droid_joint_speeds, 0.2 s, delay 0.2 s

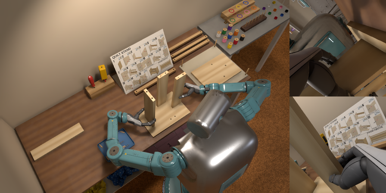R joints 34 69 -55 124 -144 0 -79, 440 -129 948, 1 96 -26, 100 -1 1, 13, tips 15 33 124, 20 61 125, 3 61 126. L joints 70 39 -79 68 -21 97 -15, 441 107 945, 0 -100 -2, 100 0 0, 86, tips 16 4 125, 22 -97 126, 5 -98 126. Torso joints 266. Base. Camera -157 521 2397, 43 -28 -86, -57 -82 -2

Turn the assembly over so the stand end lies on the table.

[0.00, 0.00, 0.00, 0.00, 0.00, 0.00, 0.00, 0.75, -0.001, -0.030, 0.000, 0.000, 0.033, 0.001, -0.002, 0.024, 0.000, 0.00, 0.00, 0.00, 0.00, 0.00, 0.00, 0.00, 0.01, -0.002, 0.024, -0.003, -0.002, -0.020, -0.003, 0.000, -0.022, 0.002, -0.001, 0.000, 0.000, 0.00]
